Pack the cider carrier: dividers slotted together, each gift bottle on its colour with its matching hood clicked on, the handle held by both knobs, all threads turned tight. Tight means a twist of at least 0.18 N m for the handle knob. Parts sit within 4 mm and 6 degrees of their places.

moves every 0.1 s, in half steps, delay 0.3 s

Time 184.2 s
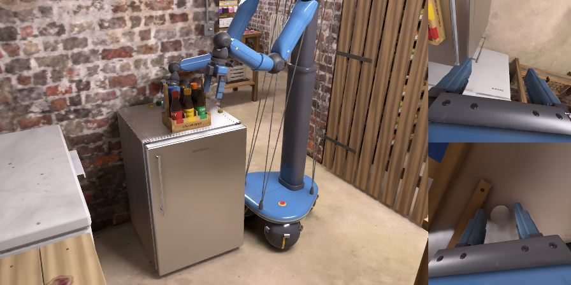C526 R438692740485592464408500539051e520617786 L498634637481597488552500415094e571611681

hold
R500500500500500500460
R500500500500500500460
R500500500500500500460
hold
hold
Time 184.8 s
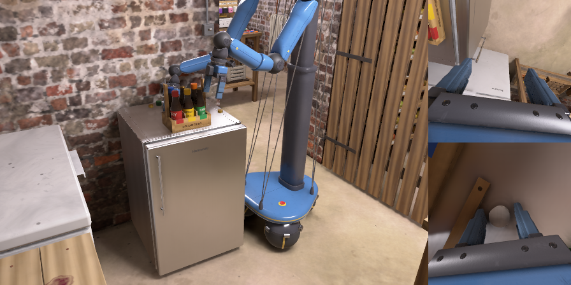C526 R437694741485592464408500539051e519617786 L498634637481597488552500415094e571611681

R500498500500500500461
hold
hold
R500498500
R502484499
R502468499
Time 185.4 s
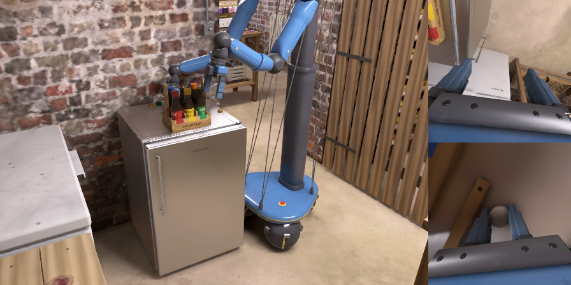C526 R437694741485592464408500539033e519617786 L498634637481597488552500415094e571611681

R504452495
R507438490
R515422479
R519410469
R525408460
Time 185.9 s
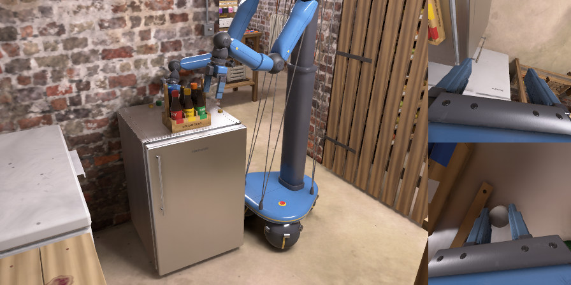C526 R438684739484592464408500539033e522618787 L498634637481597488552500415094e571611681

R529410455
R532412452
R535414450
R537416446
R541424444
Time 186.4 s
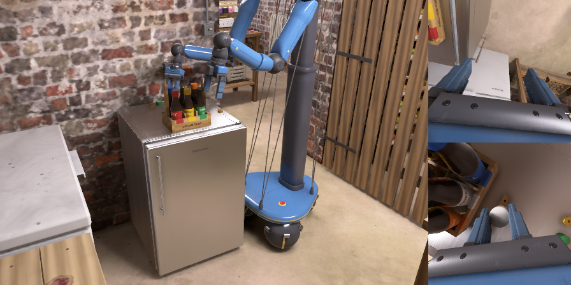C526 R445659728484592464408499539033e525619784 L498634637481597488552500415094e571611681

R546436440
R546452440
R536482451500500500500
R525506467
R514510485
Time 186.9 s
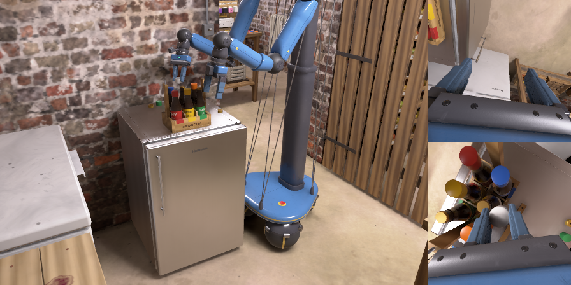C526 R457640712484592464408500539033e525617776 L498634637481597488552500415094e571611681

R503504498
hold
hold
hold
hold
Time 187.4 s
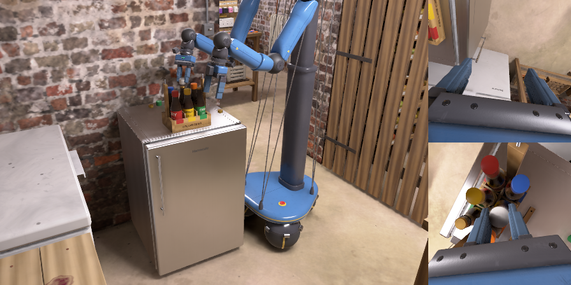C526 R460641708484592464408499539033e527617775 L498634637481597488552500415094e571611681

hold
R503500500
hold
hold
hold
R498508501
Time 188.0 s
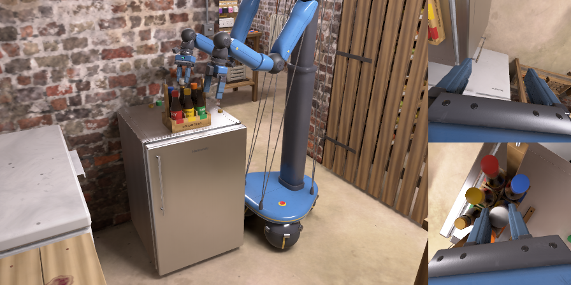C526 R460641708484592464408499539033e527618775 L498635637481597488552500415094e571611681

R496518501
R496520501
R498520501
R501522502
R500522500
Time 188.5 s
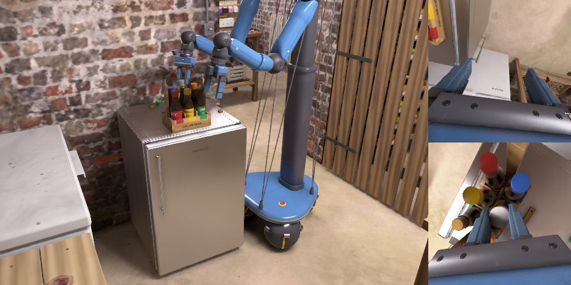C526 R460644708484592464408500539033e528618775 L498634637481597488552500415094e571611681

R500522500
R501520502
R500518500
R501524502
R501532502
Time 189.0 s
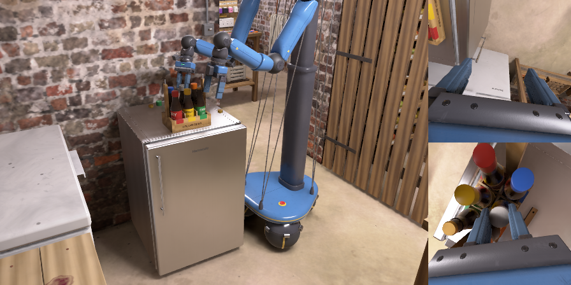C526 R460650708484592464408499539033e529619777 L498634637481597488552500415094e571611681

R501538502
R498538501
hold
hold
R498524501
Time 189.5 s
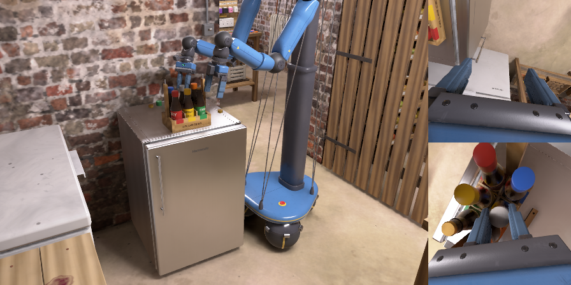C526 R460650708483591463408499539033e529619777 L499634637480597488552500415094e571611681

R498510501
R498494501
R500482500
R500480500
R503484500
hold
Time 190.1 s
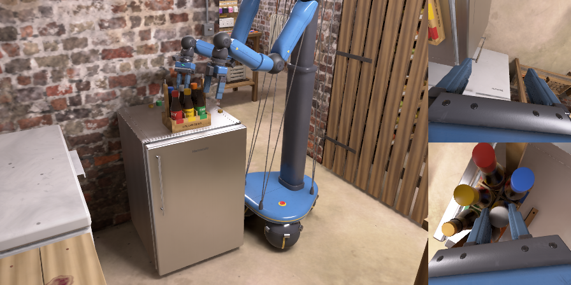C526 R459650708485592464408500539033e529619777 L498635636481597488552500415094e571612681

hold
hold
R499502498
R500506500498500501500
R501508502
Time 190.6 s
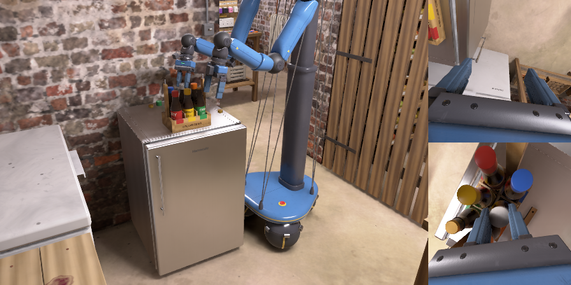C526 R460648708484592464408499539033e528618776 L498634637481597488552500415094e571611681

R501506502498500501510
hold
hold
hold
R501498502
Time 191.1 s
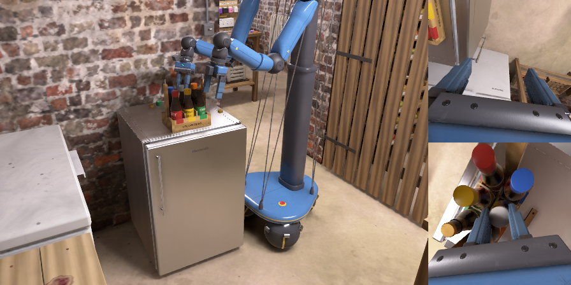C526 R459650708484592464408499539037e529619777 L498634637481597488552500415094e571611681

R501482502
R500464503
R493452510504492502500
R484450526508482504507
R467474551515466507500
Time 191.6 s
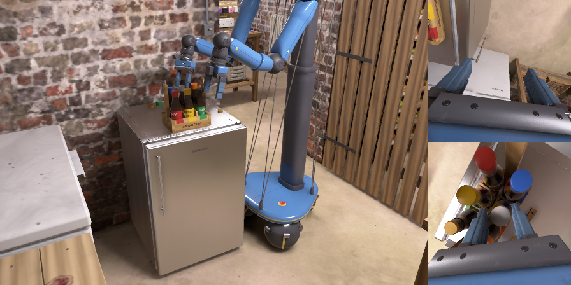C526 R459645708484592463408499539043e528618776 L498635637481597488552500415094e571611681

R452504574520450508500
R444526587523444508500
R444538590524444510500
R444544587524446510500
R444550587524446510500
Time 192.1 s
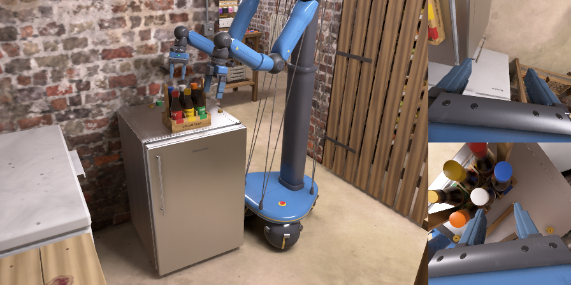C526 R451641721489595471401491508050e522616776 L498634637481597488552500415094e571611681

R446552586523446511500
R449554586523448511500
R448556585524448510500
R446558586523448508500
R448562582521448509500
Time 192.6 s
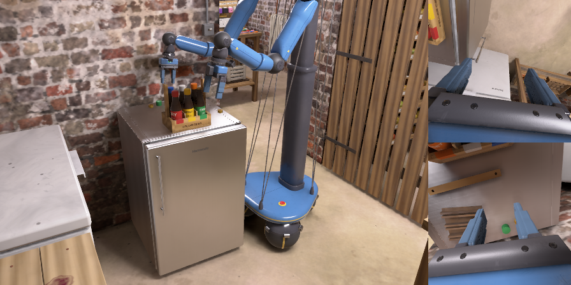C526 R434656748491599489414487451050e513613782 L498634637481597488552500415094e571611681

R452566577521450509500
R458570568519456509500
R463572559516460508500
R478564541512472506500
R488548521508484504500
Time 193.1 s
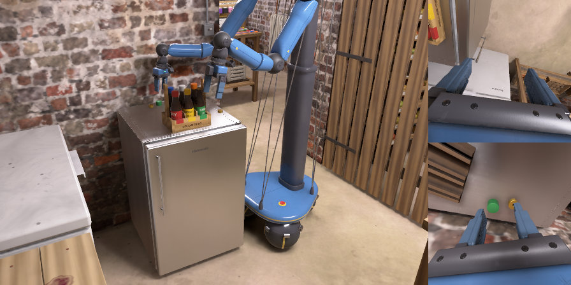C526 R422672768486599503444495417050e508611786 L498634637481597488552500415094e571611681

R494526509
hold
hold
hold
R502518499
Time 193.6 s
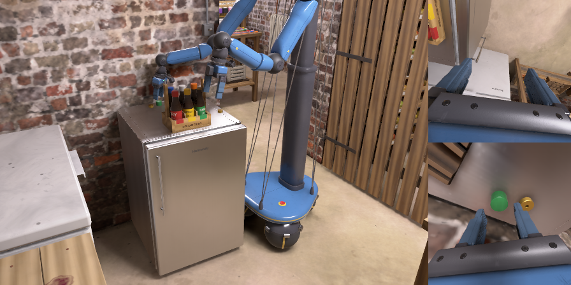C526 R417685777482598508460500408050e504608788 L498635637481597488552500415094e571611681

R500536500
R500538500
R500534500
R500524500
R500512500498498501460
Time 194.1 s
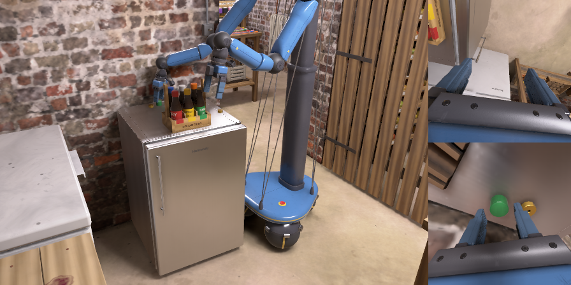C526 R417690776482598508460500408050e502607788 L498634637481597488552500415094e571611681

R500504500498498501460
R502500499500500500460
R502500499500500500460
R500500500500500500467
hold
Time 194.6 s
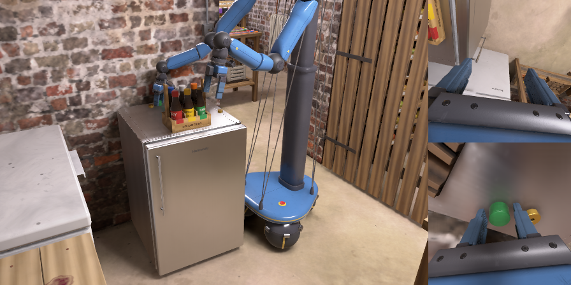C526 R417695776481598507461499408033e499604787 L498634637481597488552500415094e571611681

R500496500
R500482500
R502466499
R507446490500494500500
R517430476500488500500
R533424457502480499500
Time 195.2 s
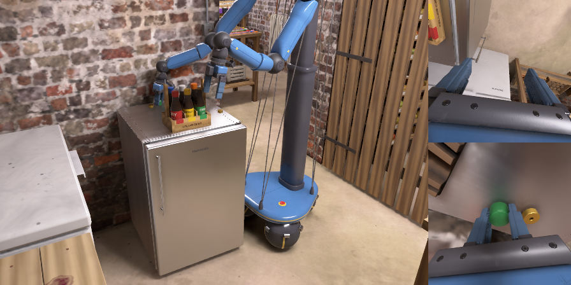C526 R417692776481598507461499408033e502606788 L498635637481597488552500415094e571611681

R547422439502470499500
R555426429500464500500
R558432423500462500500
R561438421500462500500
R564442422499462498500
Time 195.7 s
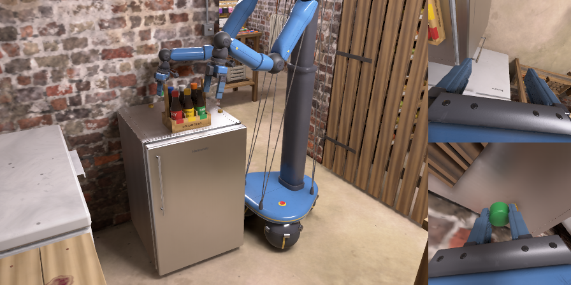C526 R425672765480598504479500402033e515615786 L498634637481597488552500415094e571611681

R566444420499462498500
R566444418500460500500
R569446418500460500500
R570448420500460500500
R570450420500460500500
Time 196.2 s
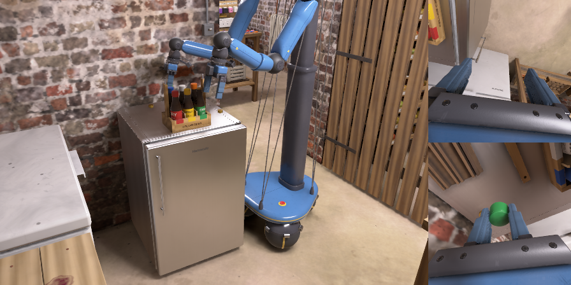C526 R442655743479598496515499401033e524618781 L498634637481597488552500415094e571611681

R572454418500458500500
R574458417500458500500
R576464418500458500500
R580476423499460498500
R577490429499462498500
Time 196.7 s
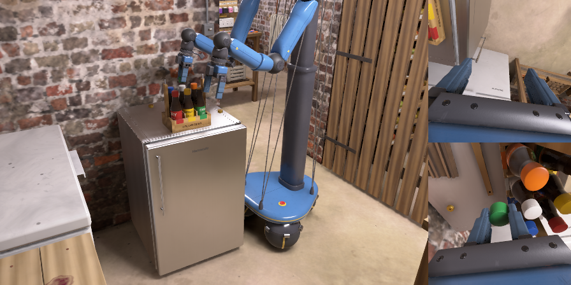C526 R462642721481598489552500415033e529618773 L498634637481597488552500415094e571611681

R558512451502470499500
R536526471502482499500
R518520487500492497500
hold
hold
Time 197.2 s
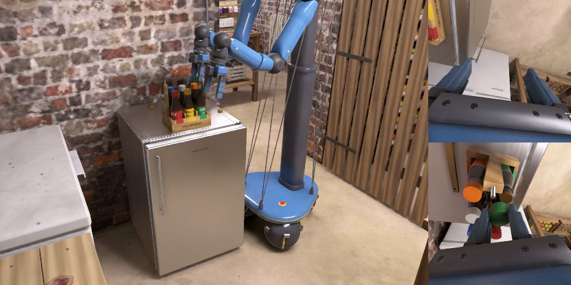C526 R481640703486598485577501437033e533617768 L498634637481597488552500415094e571611681

hold
R497510500
R497520500
R498522501
R498520501
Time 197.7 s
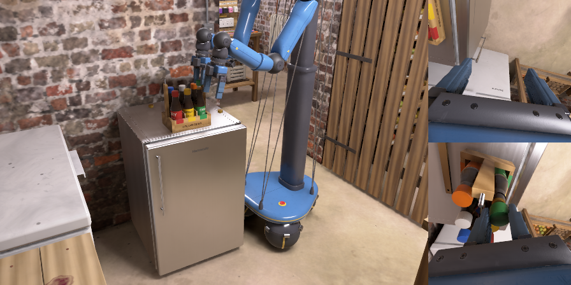C526 R482641702488598484579500438033e534617768 L498634637481597488552500415094e571611681

R498522501
R500524500
R500522500
R500520500
R500520500
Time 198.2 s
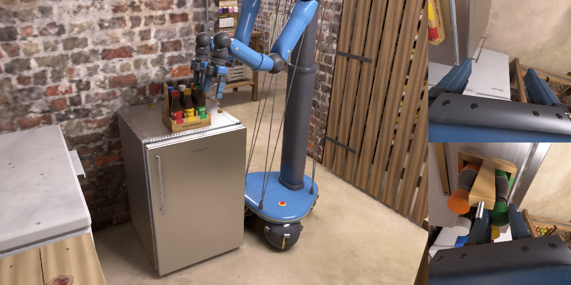C526 R481648702488598484579500438033e535618770 L498634637481597488552500415094e571611681

R501528502
R501536502
R498540501502500499500
R498542501
hold
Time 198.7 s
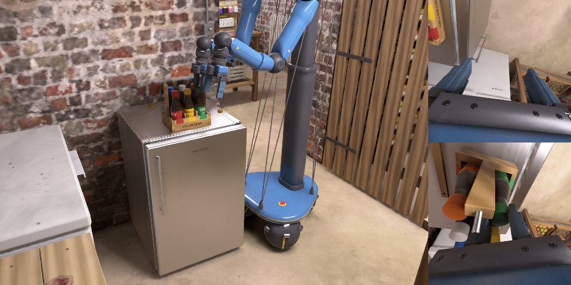C526 R482650701487598483578500438033e535619771 L499634637480597488552500414094e571611681

hold
R498526501
R498512501
R498496501
R500484500
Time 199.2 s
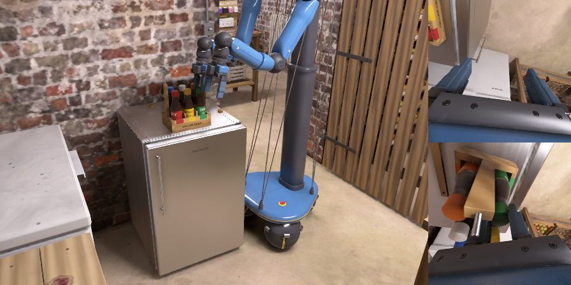C526 R482650701486597482579500438033e536619771 L499634637480597488552500415094e571611681

R501482502
hold
R504492502
hold
hold
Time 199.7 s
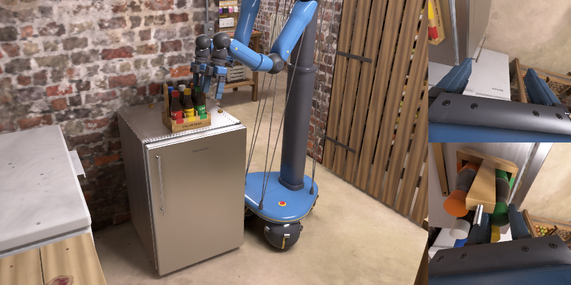C526 R481649701488598484578500438033e535619770 L498635636481597488552500415094e571611681

R500502500
R502506499500500500500
R503508500498500501500
R503506500498500501510
hold
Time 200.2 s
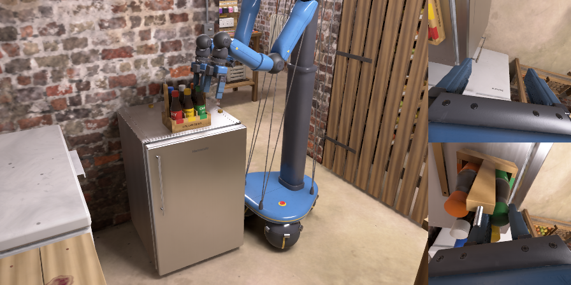C526 R481649701487598484578500438033e535619770 L498635637481597488552500415094e571611681

hold
hold
R500498500
R500482500
R500464503
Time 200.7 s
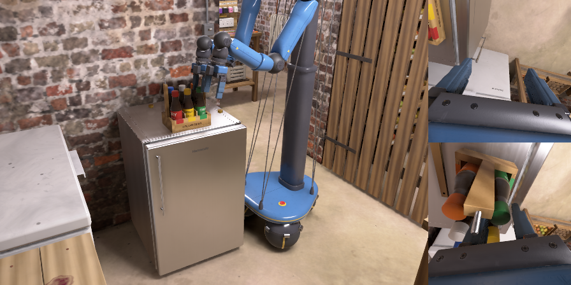C526 R482650701487598483578500438043e536619771 L498634637481597488552500415094e571611681

R493450507500502503500
R480444517498504504497
R455454540495510506500
R433474561491518509500
R424500572491522511500
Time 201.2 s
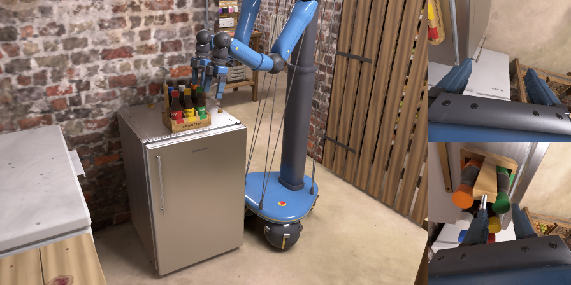C526 R480642702485597483578501437043e534618769 L498634637481597488552500415094e571611681

R427522577492522513500
R443548575492522513500
R460568568491520511500
R481584558491518511500
R495594548493518510500
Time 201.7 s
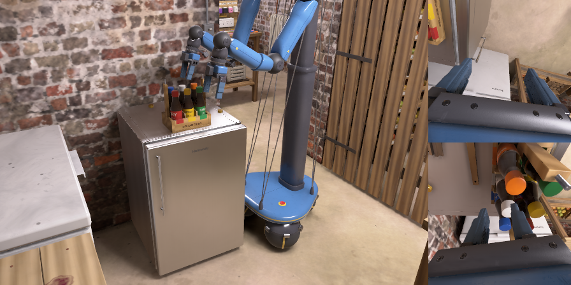C526 R461642722472594479564502423040e534621780 L498634637481597488552500414094e571611681

R505600541493516507500
R510600535495514506500
R514598529495512506500
R514592522496508505500
R511574515497506502500
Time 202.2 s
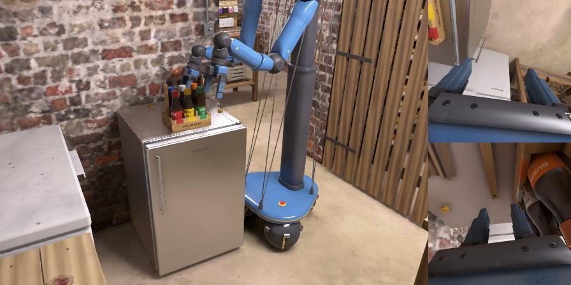C526 R459668735461589478551501414040e548626793 L498634637481597488552500415094e571611681

R507554507
R505528504
hold
hold
hold
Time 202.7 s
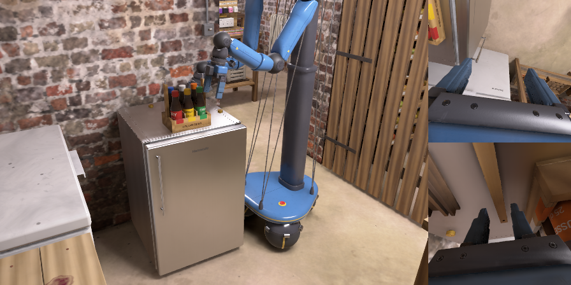C526 R462686739458588478546500411040e553626796 L498634637481597488552500415094e571611681

R501516502501502502500
R501530502
R500532500
R500526500
R500518500
R500510500500500500460
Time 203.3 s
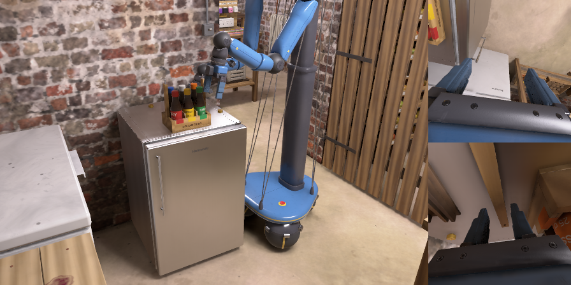C526 R462690739457588479545501411040e553626796 L498634637481597488552500415094e571611681

hold
hold
hold
hold
hold
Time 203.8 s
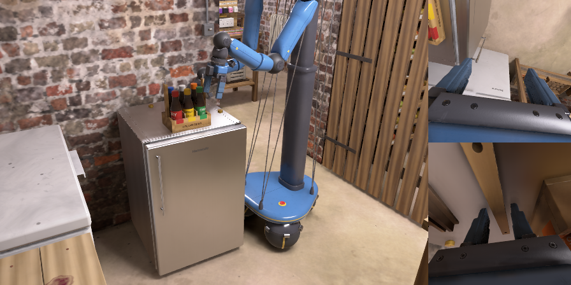C526 R462694739457588479546501411034e552626795 L498634637481597488552500415094e571611681

R500496500
R500482500
R500464500
R500440497
R499420491
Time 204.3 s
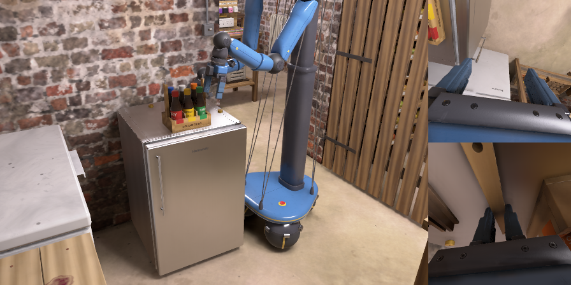C526 R462693739457588479546501411021e552626796 L498635637481597488552500415094e571611681

R499402481
R497390472498500501500
R497390462
R499392454
R501394447
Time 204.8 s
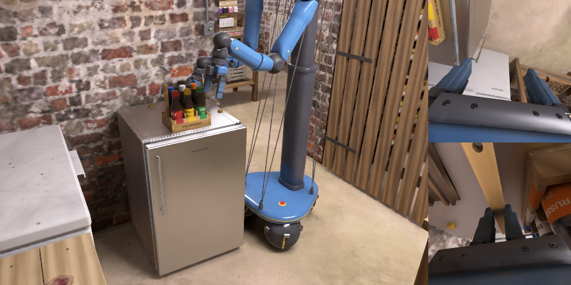C526 R461672736457588478546500411021e551626795 L498634637481597488552500415094e571611681

R502396442
R503402436
R504406430
R508416425502502499500
R509430424
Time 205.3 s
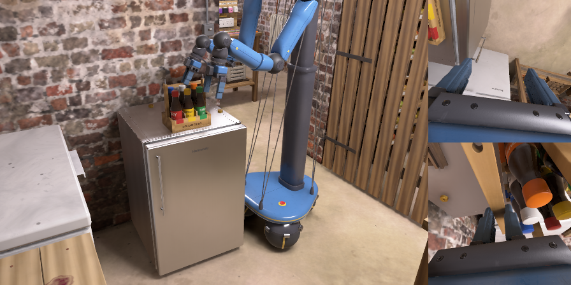C526 R461643722456587478545500411021e540623783 L498634637481597488552500415094e571611681

R508462435
R509496454
R505506476
hold
hold
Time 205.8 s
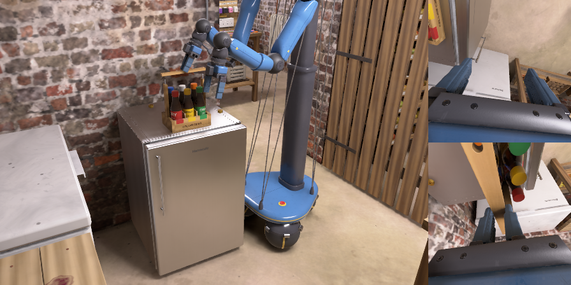C526 R463626703457588479545501410021e532617767 L498635636481597488552500415094e571611681

hold
hold
hold
R500502500
R501506502
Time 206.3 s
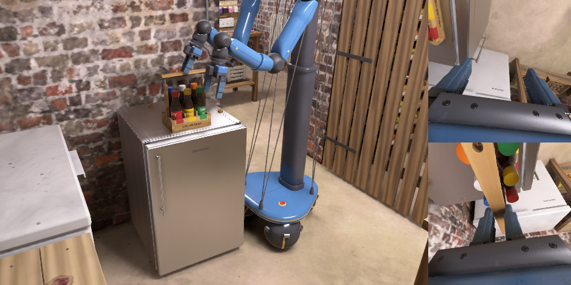C526 R464626702457588479545501411021e532616767 L498634637481597488552500414094e571611681

R501510502
R501510502
R501510502
R501510502
R500510500
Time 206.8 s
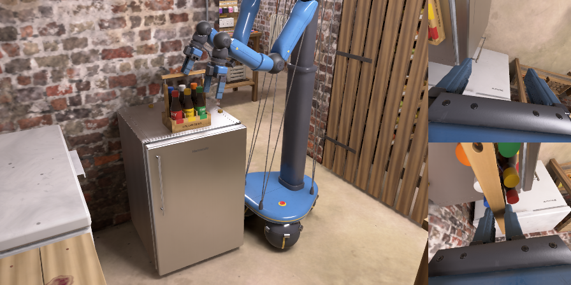C526 R464628702457588479545501411021e533617768 L498634637481597488552500415094e571611681

R500510500
R501510502
R501512502
R500512500
R500510500
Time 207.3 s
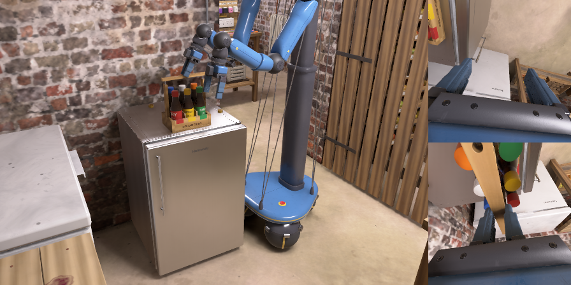C526 R464631702457588479545501411021e533618769 L498635637481597488552500415094e571611681

R500508500
R500510500
R501510502
hold
hold
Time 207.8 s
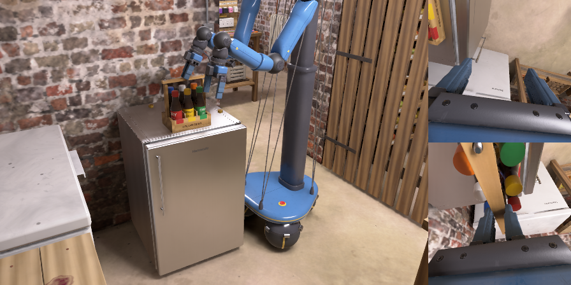C526 R464634702457588479545501411021e534618770 L498634637481597488552500415094e571611681

R500502500500500500513
hold
hold
hold
hold
hold
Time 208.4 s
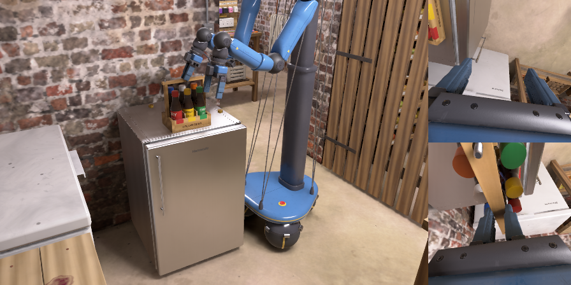C526 R464635702457588479545501411025e534618770 L498634637481597488552500415094e571611681

R500496500
R500476503
R495454506500500500512
R471460528
R445484554
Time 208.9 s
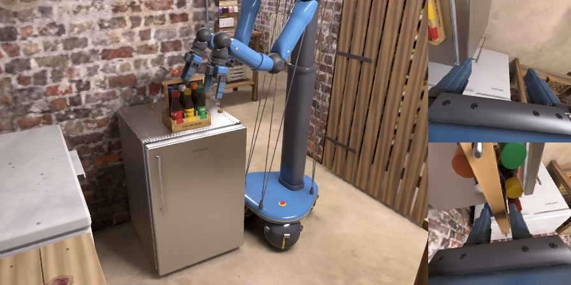C526 R464634702457588479545501411034e534618770 L498634637481597488552500415094e571611681

R432514569
R426540575
R429552576499500498500
R432556574
R434560572
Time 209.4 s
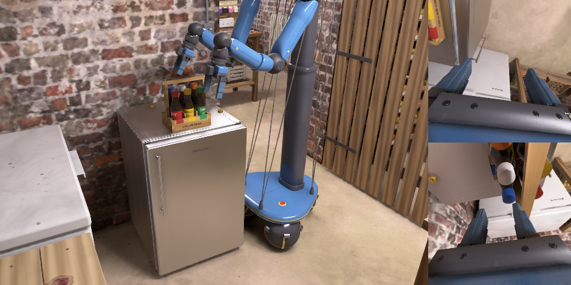C526 R451631714457588479545500411046e529618772 L498635637481597488552500415094e571611681

R435562571
R435562571
R434564570
R437566570
R439568569
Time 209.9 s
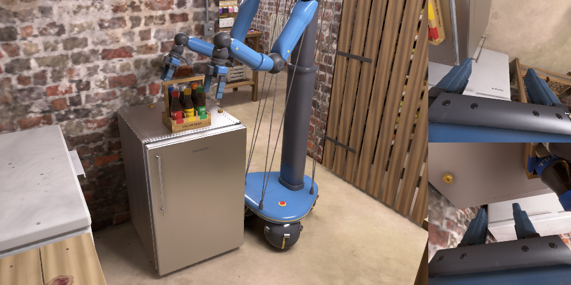C526 R430650737458588478545500411046e525619783 L498634637481597488552500415094e571611681

R440570568
R444574565
R449576559
R457578550
R473570537
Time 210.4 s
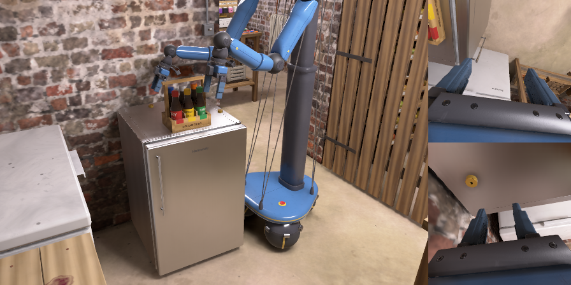C526 R413670756458588478545499411046e516615789 L498634637481597488552500415094e571611681

R485554521
R494530509
hold
hold
hold
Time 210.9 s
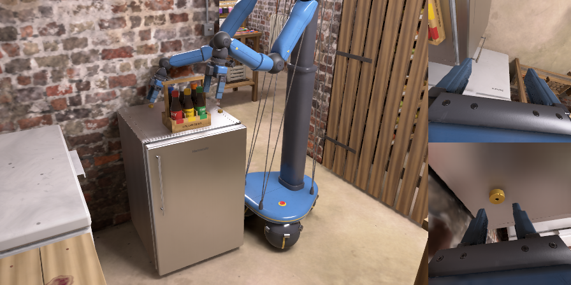C526 R406686765458588478545499411046e507611791 L498635637481597488552500415094e571611681

hold
R499516498
R497530500
R497530500500498503500
R500524500
